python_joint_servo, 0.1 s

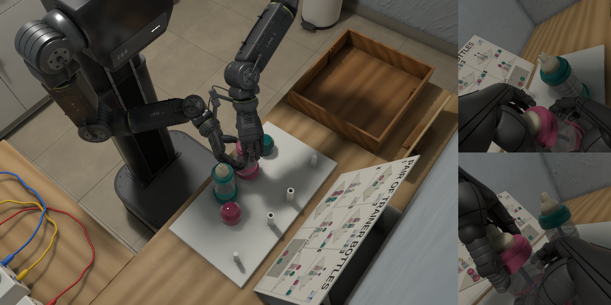R joints -4 1 -47 100 -71 -63 152, 462 7 85, 84 41 -34, 44 -90 0, 51, tips 13 7 105, 18 70 105, 4 71 105, -10 69 102, -23 66 91. L joints 87 32 -111 114 45 -48 61, 465 10 135, -1 1 -100, -76 66 1, 71, tips 13 3 105, 17 -81 105, 3 -81 105, -11 -81 102, -23 -80 90. Torso joints 799. Base. Camera 863 -430 1074, -38 36 -85, 76 65 -6
right.servo_j([-0.072, 0.024, -0.828, 1.751, -1.235, -1.104, 2.651])
right.gripper.move(0.051)
right.move_thumb(0.013, 0.007, 0.105)
right.move_index(0.018, 0.070, 0.105)
right.move_middle(0.004, 0.071, 0.105)
right.move_ring(-0.010, 0.069, 0.102)
right.move_little(-0.023, 0.066, 0.091)
left.servo_j([1.524, 0.554, -1.934, 1.986, 0.786, -0.837, 1.068])
left.gripper.move(0.071)
left.move_thumb(0.013, 0.003, 0.105)
left.move_index(0.017, -0.081, 0.105)
left.move_middle(0.003, -0.081, 0.105)
left.move_ring(-0.011, -0.081, 0.102)
left.move_little(-0.023, -0.080, 0.090)
torso.move(0.799)
base.move(0.000, 0.000, 0.000)

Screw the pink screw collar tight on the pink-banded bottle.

right.servo_j([-0.072, 0.024, -0.828, 1.747, -1.237, -1.103, 2.655])
right.gripper.move(0.036)
right.move_thumb(0.014, 0.048, 0.093)
right.move_index(0.017, 0.047, 0.100)
right.move_middle(0.004, 0.057, 0.102)
right.move_ring(-0.011, 0.063, 0.101)
left.servo_j([1.448, 0.490, -1.862, 2.016, 0.642, -1.172, 1.470])
left.gripper.move(0.072)
left.move_middle(0.003, -0.082, 0.105)
left.move_ring(-0.011, -0.082, 0.102)
left.move_little(-0.023, -0.082, 0.089)
torso.move(0.800)
